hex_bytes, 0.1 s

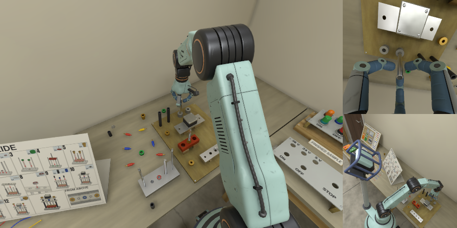R 48 593 616, 1 100 0, -96 0 -26, 23, tips 0 -19 133, 17 10 133, -17 10 133. Base. Camera 696, 0 74 67, 100 0 0

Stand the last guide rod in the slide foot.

800800800800800800DB28008218007E17ED80081D7ED80B800800800
